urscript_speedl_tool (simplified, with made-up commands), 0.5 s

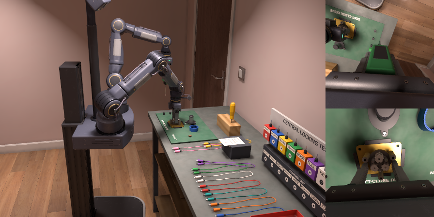R 86 786 1830, 0 100 0, 21 0 -98, 56. L 23 544 2022, 0 100 0, -41 0 91, 42. Base. Camera 830, 0 36 93, 100 -1 0

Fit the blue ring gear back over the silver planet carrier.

right: speedl(in_tool([0.028, 0.038, -0.071, 0.00, -0.01, 0.00]), a=5)
right: rq_move(98)
left: speedl(in_tool([0.000, 0.000, 0.000, 0.00, 0.00, 0.00]), a=5)
left: rq_move(181)
set_base([0.000, 0.000, 0.000])
